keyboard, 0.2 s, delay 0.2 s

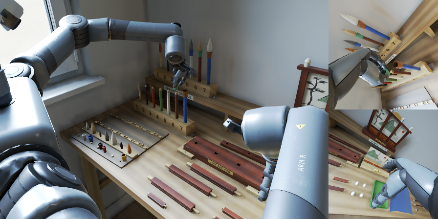R 240 449 438, 0 100 0, 87 0 49, 96, tips 17 -13 122, 29 106 123, 6 107 125, -18 107 121. L 34 471 1052, -32 92 23, -55 1 -83, 15, tips 17 -32 123, 25 -64 124, 6 -62 124, -13 -42 57. Base. Camera 711, -2 49 87, 100 5 0

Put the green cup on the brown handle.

L> x14
